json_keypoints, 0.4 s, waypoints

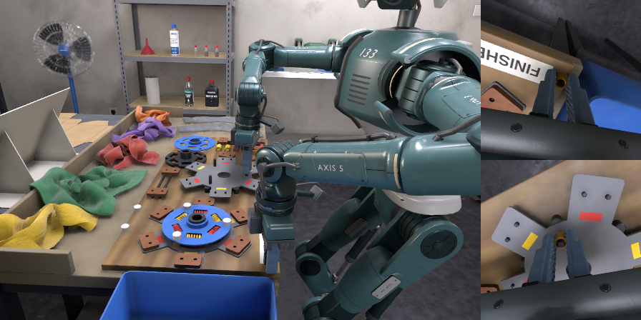R 385 0 57, 0 0 -100, 17 98 0, 14. L 327 354 30, 1 0 -100, -17 99 0, 14. Base. Camera 366 847 455, 4 -91 -40, -100 -5 2
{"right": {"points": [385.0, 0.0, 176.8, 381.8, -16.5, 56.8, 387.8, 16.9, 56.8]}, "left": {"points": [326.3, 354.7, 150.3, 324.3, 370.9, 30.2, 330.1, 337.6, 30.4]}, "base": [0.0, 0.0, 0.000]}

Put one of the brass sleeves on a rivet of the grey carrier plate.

{"right": {"points": [385.0, 0.0, 166.8, 383.1, -9.8, 46.8, 386.5, 10.3, 46.8]}, "left": {"points": [326.2, 353.8, 151.1, 325.5, 364.3, 31.2, 328.8, 344.6, 31.1]}, "base": [0.0, 0.2, 0.000]}
